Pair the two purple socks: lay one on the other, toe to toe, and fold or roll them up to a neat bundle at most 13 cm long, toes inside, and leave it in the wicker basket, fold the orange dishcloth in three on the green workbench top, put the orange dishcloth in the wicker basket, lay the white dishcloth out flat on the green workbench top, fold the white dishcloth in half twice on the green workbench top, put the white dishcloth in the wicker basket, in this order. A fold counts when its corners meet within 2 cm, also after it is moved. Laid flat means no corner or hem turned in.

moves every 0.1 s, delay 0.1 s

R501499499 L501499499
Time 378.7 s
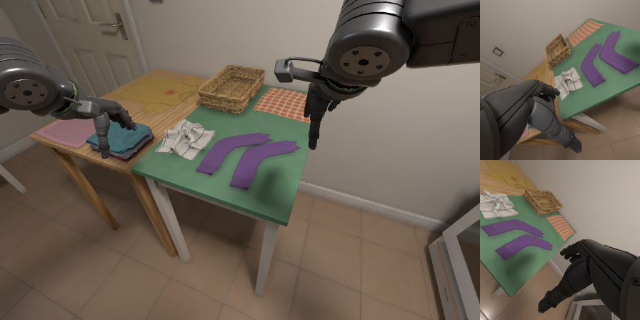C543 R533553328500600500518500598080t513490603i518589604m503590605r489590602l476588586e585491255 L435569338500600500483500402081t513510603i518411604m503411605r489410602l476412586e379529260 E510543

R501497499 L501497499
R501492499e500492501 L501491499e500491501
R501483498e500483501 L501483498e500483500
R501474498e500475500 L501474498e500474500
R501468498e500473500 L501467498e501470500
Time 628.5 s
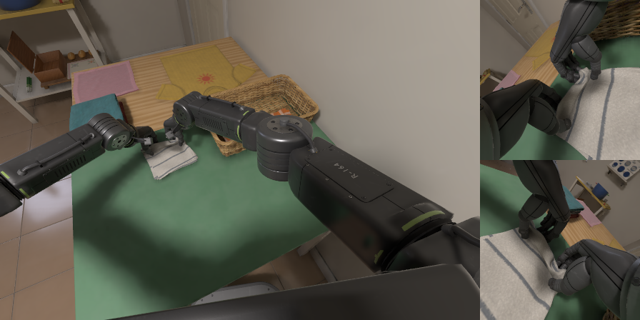C555 R447636363498600493423503564020t513522604i518556606m503555605r489549603l477556592e521571305 L429636355507600496500496400021t512478604i518446605m503444605r489450602l477444592e391574268 E492555

R505503496t500503501i499493500m500494500r500494499l500494500 L500503495t501496500i500504500m500506500r500506500l500506500
R505503496t500504500i499491499m500494499r500494499l500494500 L500503495t501496500i500504500r500506500l500506500
R505503497t500505500i499490499m500493499r500494500l500494500 L499503496499500500500t500496500i500505500m500506499r500506499l500506500
R505503498t500505500i499495499m500494500l500494500 L499503496t500496500i500505500m500501499l501506500
Rt500505500i499495498m500494500l500494500 Lt500496500i500506500l501506500
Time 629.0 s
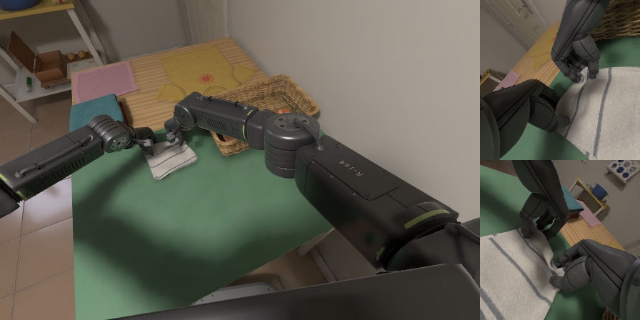C555 R448636362497600493423503564011t513527605i518553607m503548606r489540602l476547592e524571306 L429636354508600496500496400011t512473604i518451606m504448606r489459603l476454592e391574267 E492555

Rt500506500m500493499l501495500 L500503498500500500500t500496500i499507499l501505499
Rt500507500m500492499 Lt500496500i499509498
Rt500503499m501494498 Lt500495500i499505499
Rt500511496i500492498m501494497 L500503499t500494500
Rt501519493i499487497m501492496 Lt500495499i500505499m500501500r501497500l500497500
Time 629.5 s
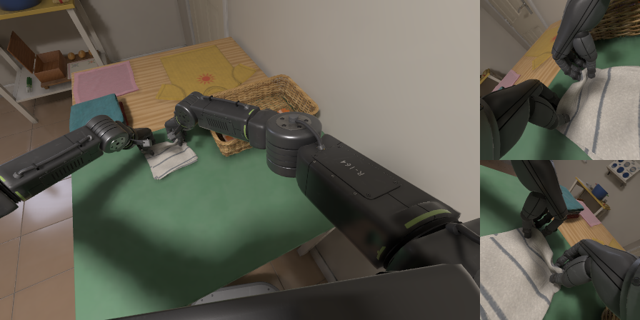C555 R448635362498600493423503564006t513529606i518551606m502545607r489538603l477540592e524571307 L429636353508600496499496400006t513470605i518455606m504449605r489461602l477460591e390574267 E492555

Rt501524490i499485495m501491495 Lt501487495i499511496m500504499r501498500l500498500
Rt501522491 Lt502480491i499514494m500507498r500499500
Lt502479491i498514494
hold
Lt501479491i496512495m500503499r500501500l500501501
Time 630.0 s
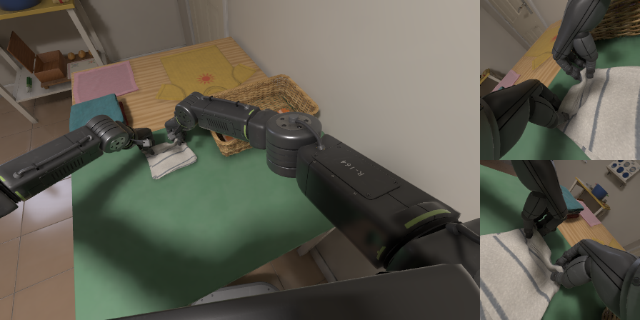C555 R448635362497600493423503564001t514532605i518547606m503544607r489538603l477540592e524571307 L429636353508600496499496400000t514468604i520458605m504453604r489460602l477458591e390574267 E492555

hold
Li494510496
hold
Li494511495
hold
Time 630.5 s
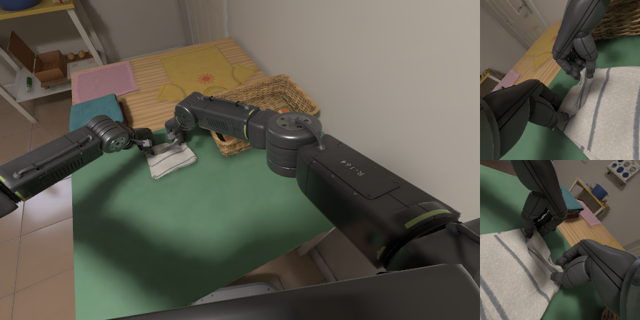C555 R449635362497600493423503564001t514532605i518547606m504545607r489538603l477540592e524571307 L429636353508600496500496400000t513467604i521458605m503454604r489461602l477459592e390574267 E492555

Lt503480492i497513494r500501500
hold
hold
hold
hold
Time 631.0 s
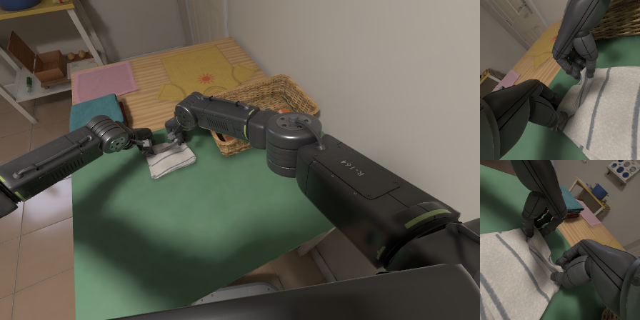C555 R449635362497600493423503564001t514532605i518547606m504544607r489538603l477540592e524571307 L429636353508600496500496400000t512465604i522458606m503453604r489461602l477459592e390574267 E492555

R503502498 L501500499
R504493495500501501500t501519493i499489496m500491496 L502492496501501500500t502483493i495511495
R506482492501502501500t501517493i499490496m500492496 L504481493503503500500t502485495i495511496m500503499
R508465487502504503500t500515494 L507464488505505501500t502487495i495510496l500501499
R511452483504505504500t500514495i499491497m501493497 L510451484508507501500m500503499
R514442480507507506500i499492497 L512442481511507501500t502488496
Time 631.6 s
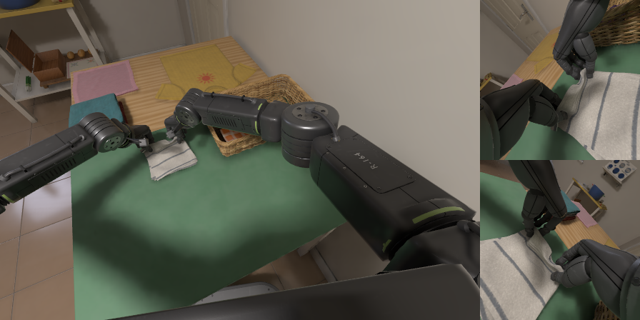C555 R450629359496600494425500566001t514532605i518547606m502544607r489538603l477540592e532568309 L431628350507600499496500400000t511465604i520456606m503453605r489462602l477460592e388572264 E492555

R516438481509507508500t500513495e545470514 L514440482515508500500
R517437486511508509500 L515439486517507499500t503489496
R516439491511507509500 L515440491517507499500
R515443497511507508500t500513496 L514445497515506499500
R513448502510506507500 L512450501514506499500e495486497
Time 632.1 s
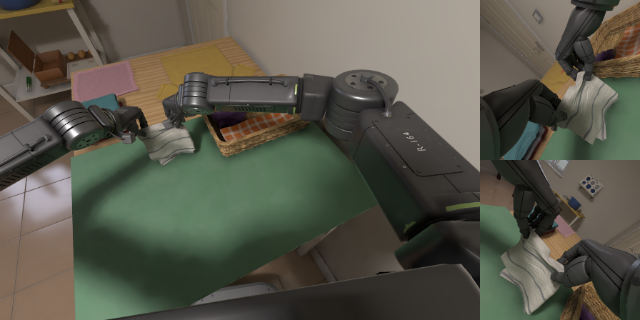C555 R456604354485598509434483573001t514532605i518547606m502544607r489538603l477540592e550557315 L436603346508598520486521403000t511465604i519456606m503453605r489462602l477460591e381566256 E492555

R512456504508505506500 L511457504512505499500
R510463505507504505500 L509463504510504499500i498510496
R507476503 L506476503
R504487501e504494500 Lm500502499
R502495500501501501500e502495500 L502496500501501500500
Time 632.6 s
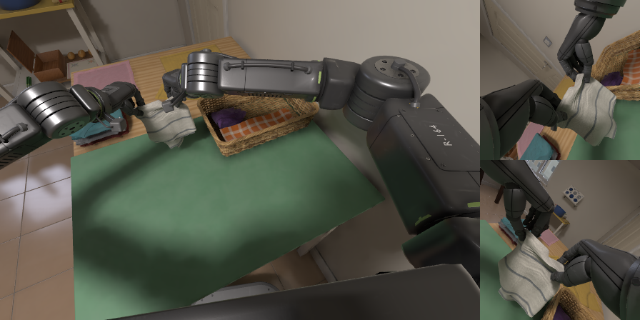C555 R459588357479596521440471574000t514532605i518547606m502544607r489538603l477540592e557551316 L439588348511594534481535408000t511465604i519457606m503453605r489462602l477460591e379561255 E492555

Re500499500
hold
hold
hold
hold
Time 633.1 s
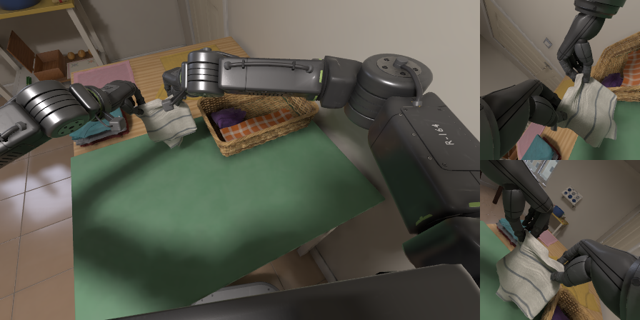C555 R459588357478595521441470575000t514532605i518547606m502544607r489538603l477540592e558551315 L440588348511593534480536409000t511465604i520457606m503453605r489462602l477460591e380561255 E492555

hold
R501501500
hold
hold
hold
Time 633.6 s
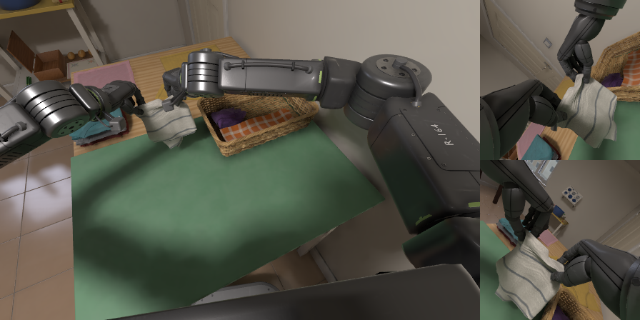C555 R459588357478595521441470575000t514532605i518547606m502544607r489538603l477540592e558551315 L440588348511593534480536409000t511465604i520457606m503453605r489462602l477460591e379561255 E492555

hold
hold
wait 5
R501499497 L500499497
R498500489499498499500 L498500488498500500500
R495501478498497499500 L495502477497499500500
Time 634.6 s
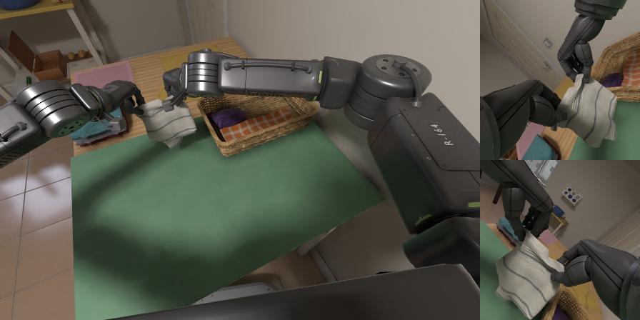C555 R459588357478595521441470575000t514532605i518547606m502544607r489538603l477540592e558551315 L440588348511593534480536409000t511465604i520457606m503453605r489462602l477460591e379561255 E492555

R491503466497496498500 L492503466495499500500
R489504458496496498500e494500500 L489504459494499500500
R488504454496495498500e490498501 L487505455493499500500
R487505453495495498500 L487505454492499501500e488486464
R488505454495495497500 L488506453492499501500
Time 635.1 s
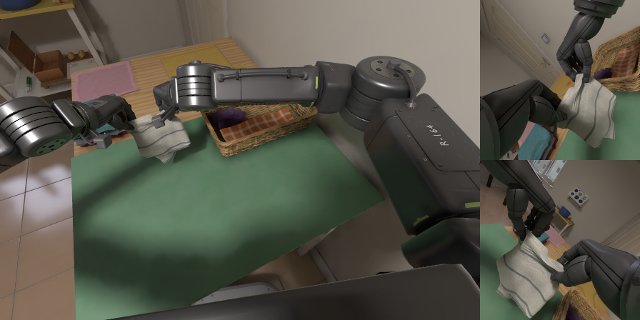C555 R455590344480597516436474573000t514532605i518547606m502544607r489538603l477540592e556551316 L436589334511595528481530406000t511465604i520457606m503453605r489462602l477460591e375558245 E492555

R488505454495495497500 L488505454492499501500
R488508454495495497500 L489509454492500500500
R489511455495495497500 L489511455491500500500
R489516456494497495500 L490516457490500501500
R490521460493498493500 L491521460489500502500
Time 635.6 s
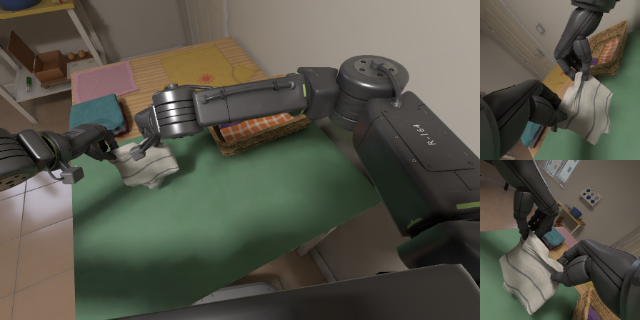C555 R450593324483598508430482570000t514532605i518547606m502544607r489538603l477540592e549552316 L430593315510598518482519403000t511465604i520456606m503452605r489462602l477460591e372551228 E492555

R494528470491499491500 L495529470488500502500
R498534483490500491500 L499534483486500502500
R504536501490500490500 L505536502486500503500
R509536518491500491500e496510498 L510535518486500503500
R513530531493500493500e505505500 L514530531490500502500
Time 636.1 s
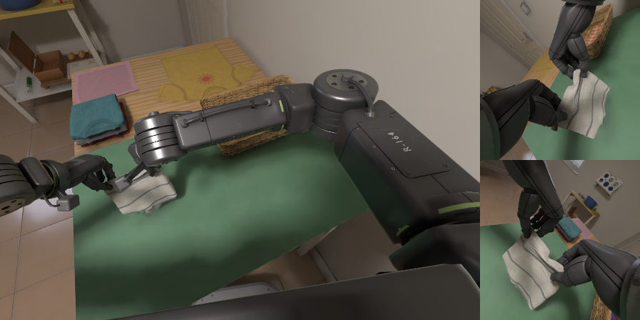C555 R448605314495600496428499570000t514532605i518547606m502544607r489538603l477540592e542557315 L428605304507600500482501402000t511465604i520456606m503452605r489462602l477460591e372550225 E492555

R516524537495500496500 L517525537493500502500
R517520539497500497500 L518520539e515526549
R517518540 L518518539498500501500e516520546
R515518537 L515517537
R512518533 L512518533501500500500
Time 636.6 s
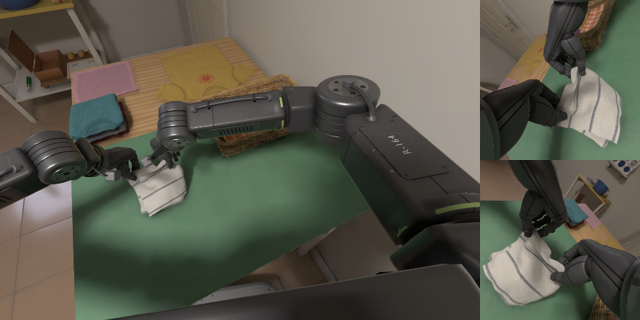C555 R454616328502599488428510569000t514532605i518547606m502544607r489538603l477540592e545559314 L434616318505599489482490402000t511465604i520456606m503452605r489462602l477460591e376562245 E492555

R510517528501500501500 L509517528
R508515522 L507515522
R506510513 L504509514502500500500
hold
L501500501
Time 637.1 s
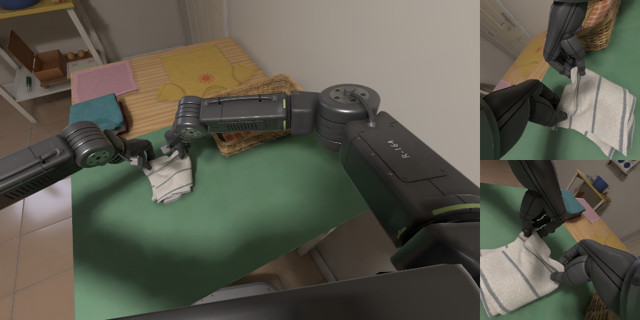C555 R457623339502599488428510569000t514532605i518547606m502544607r489538603l477540592e546563314 L438623330505599489482490402000t511465604i520456606m503452605r489462602l477460591e381568255 E492555

R501499499501500500500
hold
hold
hold
R500488501502500503500 L500487501503500500500
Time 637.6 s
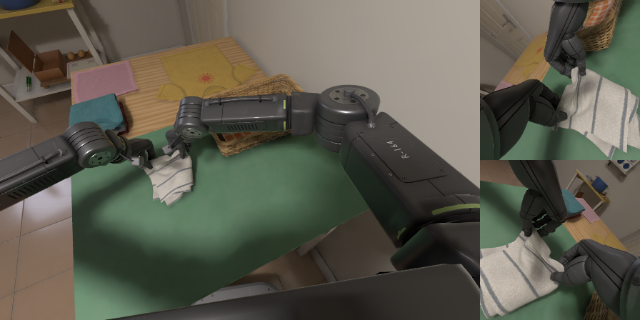C555 R457623340502599489428509569000t514532605i518547606m502544607r489538603l477540592e546563314 L438623330505599490482491402000t511465604i520456606m503452605r489462602l477460591e381568255 E492555

R499475503505500505500 L499475503506500499500
R498461506507501508500 L497461506510500499500
R497453509509501509500e510480504 L496454509512500498500
R495451515510501510500 L493450515514500498500
R492452521510500511500 L490451521515500497500
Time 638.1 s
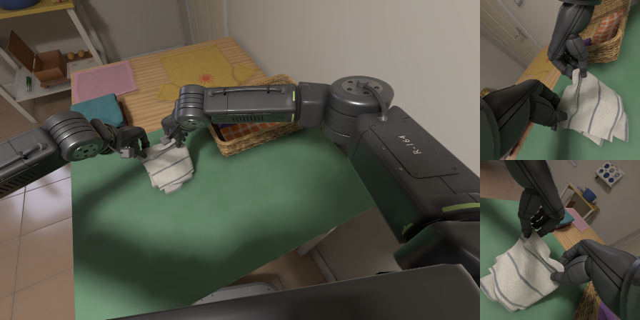C555 R456611343493600497429497570000t514532605i518547606m502544607r489538603l477540592e550559315 L436611333507600501482503402000t511465604i520456606m503452605r489462602l477460591e379565253 E492555

R489456527510500511500 L487456526515500497500
R488461531510500511500 L485461530514500497500
R487472531511500511500 L486472530514500498500
R489484529511500510500 L487484528514500498500
R493502520509500509500 L491502520513500498500
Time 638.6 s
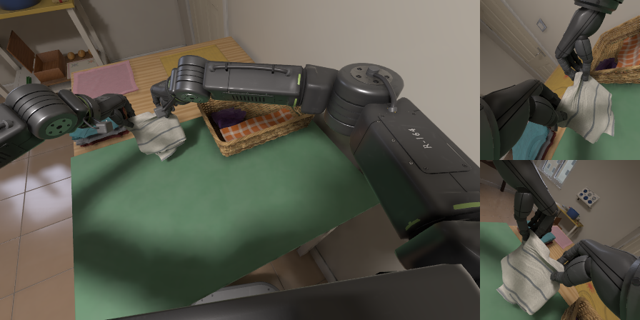C555 R450595355478597512431476568000t514532605i518547606m502544607r489538603l477540592e550554315 L431595346511597522483523404000t511465604i520457606m503452605r489462602l477460591e378561252 E492555

R497516510507500507500 L495516510510500498500
R501524498 L501525499
R505527490501500501500e504518497 L505527490502500500500
R508528484e507516497 L508528484499500501500
R511530480498500498500 L511529479497500501500
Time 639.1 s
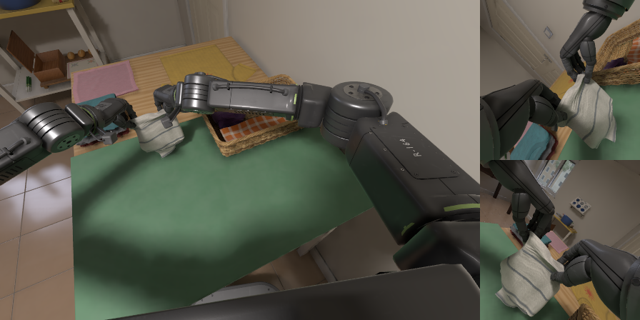C555 R449602357471594518433467566000t514532605i518547606m502544607r489538603l477540592e550561314 L430602348513594532483534407000t511465604i520457606m503452605r489462602l477460591e378565250 E492555

R513529475497500497500 L513528475496500501500
R514525472496500496500 L514525472495500501500e499504493
R515521469495500496500 L516521469494500501500
R516517467495500495500 L517518467493500501500
R517517466495500495500 L518517466492500501500
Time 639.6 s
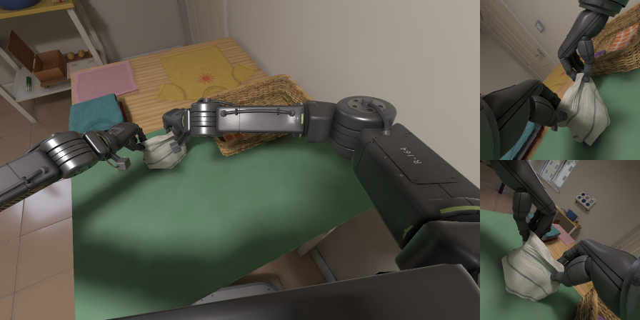C555 R454613347476596514431473567000t514532605i518547606m502544607r489538603l477540592e555567313 L435613337511596526483527405000t511465604i520457606m503452605r489462602l477460591e378568247 E492555

R516516467495500494500 L517516467492500502500
R515517469494500494500e508503498 L516516469492500502500
R514517472494500494500 L515517472491500502500
R512515476494500494500 L513516476492500501500
R510514479495500495500 L511513480493500501500
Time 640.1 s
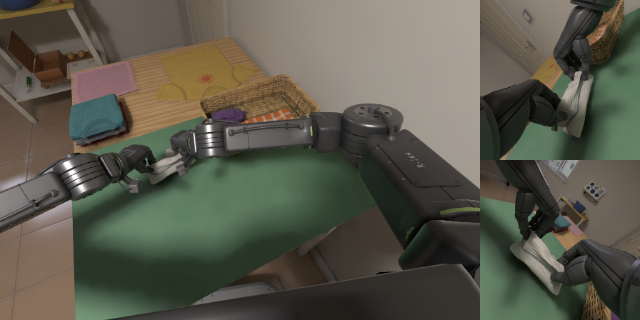C555 R460621334484598507430484569000t514532605i518547606m502544607r489538603l477540592e559571312 L441621324509599514483516403000t511465604i520457606m503452605r489462602l477460591e378570244 E492555

R507508486 L508508487
R504504493 L504504493
hold
hold
hold
hold
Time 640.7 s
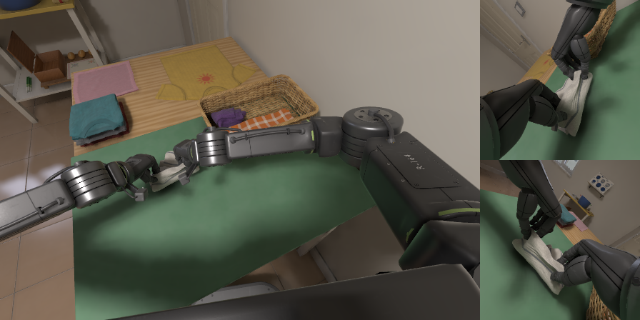C555 R463624329487599503429489570000t514532605i518547606m502544607r489538603l477540592e560572311 L443624320509599509483511402000t511465604i520457606m503452605r489462602l477460591e378571244 E492555

R504504493498499499500 L504504493498500500500
R507509486497499498500 L508509486497500501500
R510513481497499497500 L510513480496501501500
R511514479497500497500 L511514478496501501500
R511514479497500496500 L511514479495500501500
R511514478496500496500e503505498 L511514479495500501500
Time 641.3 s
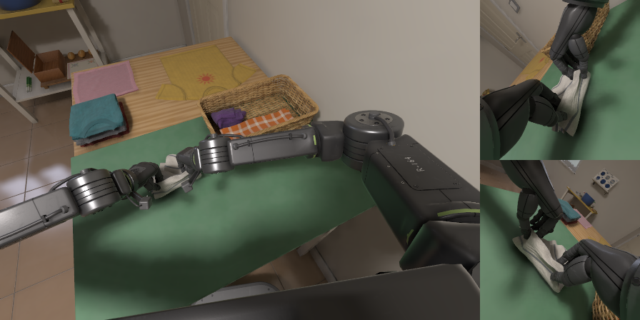C555 R465628324490599500428493569000t514532605i518547606m502544607r489538603l477540592e562574310 L446628315508600506482507402000t511465604i520456606m503452605r489462602l477460591e379573244 E492555

R511514478496500496500e503504498 L511513478495500501500
R511512478497500497500e504504498 L511513478495500501500
R511510479498500498500 L511510478
R510507481 L510507481
R507504487 L507504487
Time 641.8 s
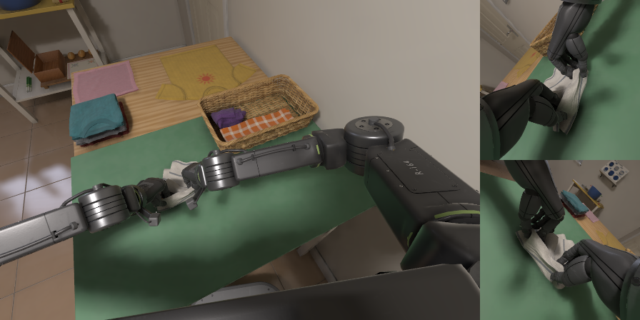C555 R469633315495600495428500570000t514532605i518547606m502544607r489538603l477540592e563576309 L450633306507600499482500402000t511465604i520456606m503452605r489462602l477460591e380576243 E492555

hold
R502501497
hold
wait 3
Rt500511496i499495498m501496498r500502500l499501500 Lt503492497i498508497m500501499r500498501l499498501
Rt499501498i499502500m501504499r500508500l497511501 Lt502502499i498498499m500496500r500491501l497491502
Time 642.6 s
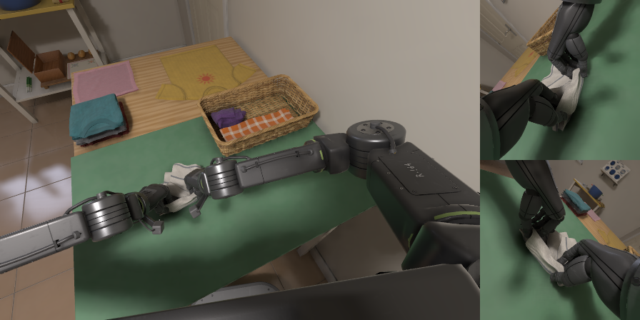C555 R471634312495600495428500570001t514532605i518546606m502543607r489538603l477540592e564577308 L452634303507600498482499402000t511465604i520456606m503452605r489462602l477460591e380577242 E492555

Rt499490499i500511500m501513500r499519501l499519500 Lt502513500i499487500m500489500r499485501l498481501
Rt499487500i500513500m501516499r500517500l500518500 Lt502517501i500483500m500488501r500478501l500479500
Rt499486500i500513500m500515499 L501499499t501516501i499484500r500485500l502486499
Rt499493500m500508499r501508499l501507499 Lt500508500i499492499m500496500
Ri500502500m500503500 Ll501498499
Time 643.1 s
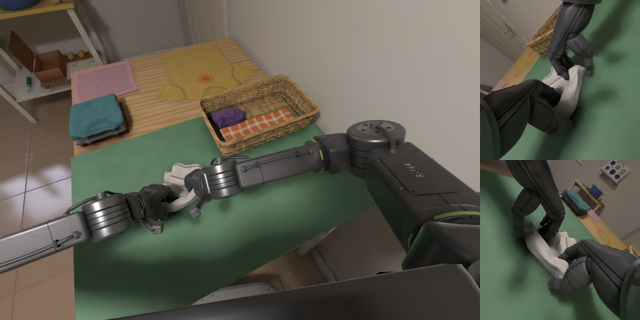C555 R471634312495600495428500570029t513519605i518560606m503560605r489556602l476560592e564577308 L451634303507600498482499402028t513481605i518440606m503440606r489440603l476439592e380577242 E492555

hold
Rm500499500
Li500501500
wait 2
R502491499 L500492498
R503483500501500500500 L499484498501500500500
R506476504502500500500 L496477499502500501500
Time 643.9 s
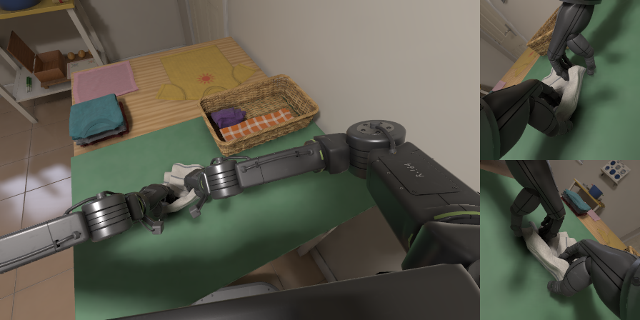C555 R471634312495600495428500570030t512518605i518561606m503561605r489561602l476563592e565577308 L451634303507600498482499402030t513482604i517440605m503440605r489439603l477437591e380577242 E492555

R509474507504500500500 L493474501504500502500
R511473510505500500500 L489473502505500503500
R512473511506500500500 L488473502505500503500
R512474511505501500500e511482504 L488474502504500503500
R510477510505501500500 L490476502504500503500
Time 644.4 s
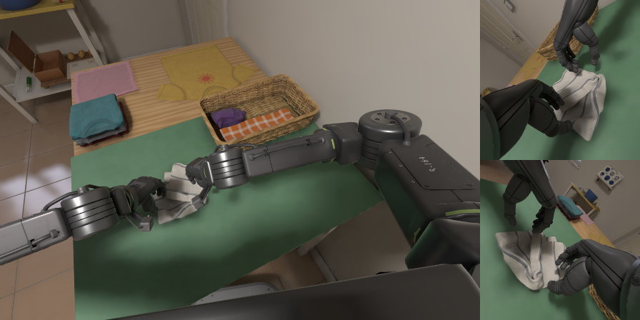C555 R474623315495600500428496569030t512518605i518561606m503561605r489561602l476563592e568572310 L448624303504600503482504402030t513482604i517440605m503440605r489439603l477437591e377571240 E492555

R507484506 L494484501
R504492503502500500500 L497491500
hold
hold
R501499499
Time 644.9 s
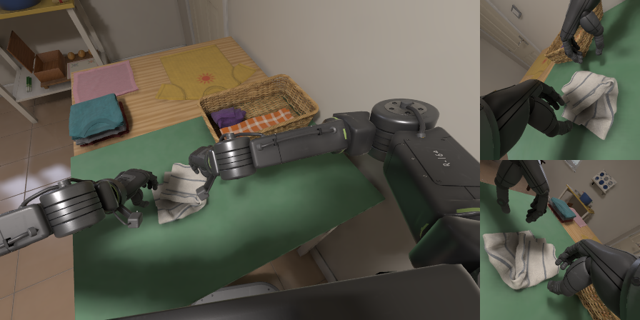C555 R477617319495600505429493570030t512518605i518561606m503561605r489561602l476563592e571567311 L445617304501600507482507402030t513482604i517440605m503440605r489439603l477437591e376567238 E492555

hold
R496500502500498500500t500498500i500502500m500502500r500502500l500502500 L498500501500506501500t500502500i500498500m500498500r500498499l500498500
R488503509500494500500 L492501506499517501500
R478505517499490499500 L487502510499526501500
R471507522499486499500 L483502513498532501500
R467508525499485499500 L482501513499533501500
R466508526500484499500 L483500514499534501500e497485503
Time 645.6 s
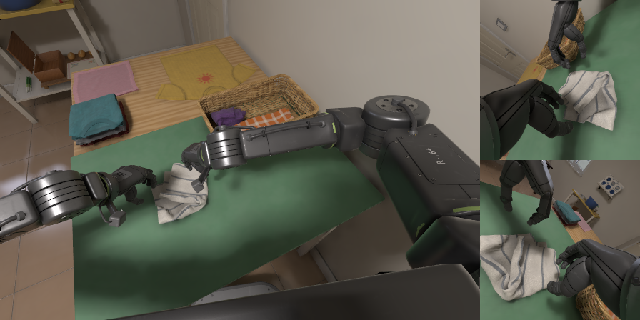C555 R471619323496600503422495562034t512516605i518563606m503563605r489563602l476565592e566566312 L441618307501600504458504409034t513484604i518438605m503438605r489437602l477436591e374563236 E492555

R467508525500485499500 L483501514499534501500
R470510522500485499500 L484501514499534501500
R474513518499487499500 L484501513499534501500
R477515514499488499500 L484500513499534501500
R481515511500490499500e473502498 L485500513499534501500
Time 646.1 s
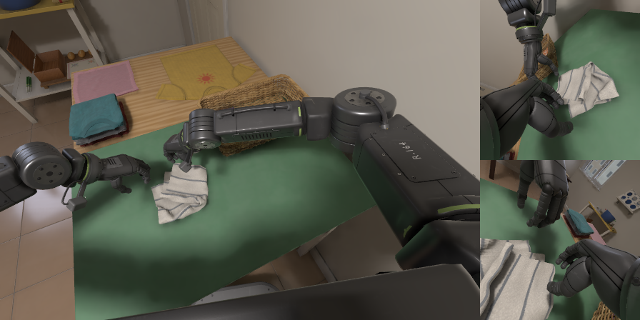C555 R457623333498600501410498544034t512516605i518563606m503563605r489563602l476565592e552564314 L434619313501600502420502440034t513484604i518438605m503438605r489437602l477436591e374559239 E492555

R484515508500492499500e475503497 L485500513499535501500
R489512506500494499500 L488501510500529501500
L493500505500518501500
hold
hold
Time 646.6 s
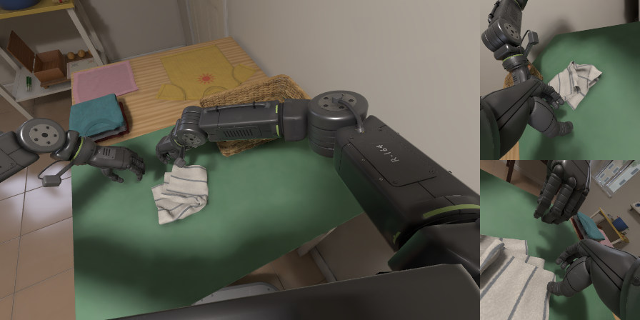C555 R451630337500600500406500533034t512516605i518563606m503563605r489563602l476565592e543565313 L428620318500600500402500479034t513484604i518438605m503438605r489437602l477436591e377563248 E492555

R501499498 L501499499
hold
R501501499 L501500500500500500500
R501508499
R501516499500500501500 L501499499
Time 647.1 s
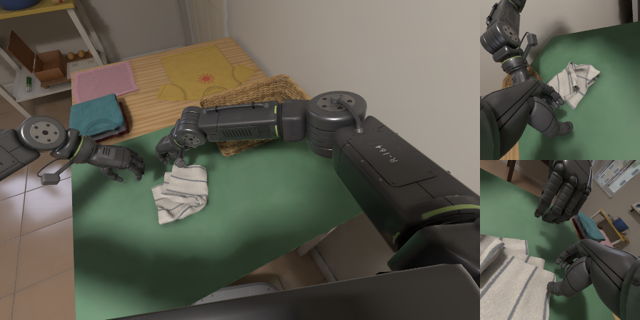C555 R451630337500600500406500533034t512516605i518563606m503563605r489563602l476565592e543565313 L427620318500600500402500481034t513484604i518438605m503438605r489437602l477436591e377563248 E492555

R501519499
R501517499
R501510498
hold
Rt501500500
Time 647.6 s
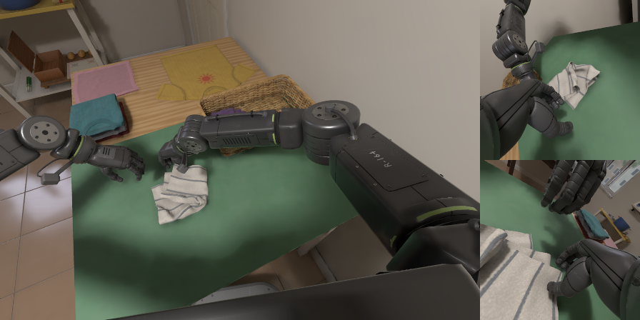C555 R450636337499600500406499533034t512516604i518563606m503563605r489563602l476565592e542569312 L427620318500600500402500481034t513484604i518438605m503438605r489437602l477436591e377563248 E492555

hold
hold
Rt502504500i500494500m500495500r500495500l501495500
Rt501504500
Ri500494500m500495500r500495500l500495500
Rt501504501i500493500m500495500r500495500l500495500
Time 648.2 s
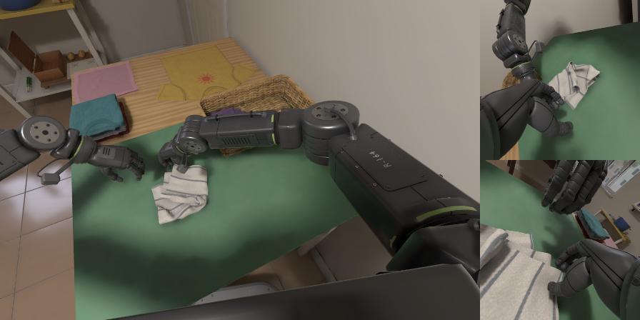C555 R450636337500600500406500533030t511517604i518559606m503559605r489559602l477561592e542569312 L427620318500600500402500481034t513484604i518438605m503438605r489437602l477436591e377563249 E492555

Rt501504500i500494500m500495500r500495500l500495500
Rt501505500i500493500m500495500r500495500l500495500
Rt501507500i500493500m500495500r500495500l500495500
Ri500493500m500495500r500495500l500495500
Rt501507500i500493500m500495500r500495500l500495500
